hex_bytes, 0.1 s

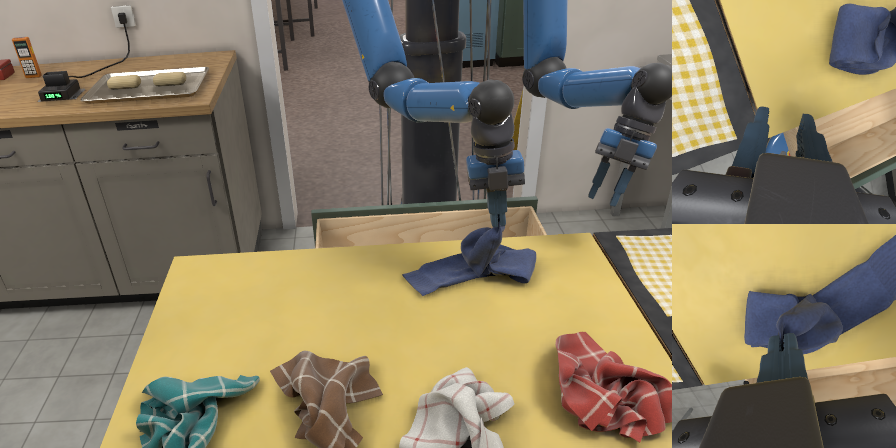R 258 621 954, 10 99 -10, -99 11 8, 3. L 479 627 1021, -35 90 -24, -87 -22 45, 30. Base. Camera 1547, -4 54 84, 100 7 0

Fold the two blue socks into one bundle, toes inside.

80378E8727CD7DF84BFFF800800800800800800AD3800800800
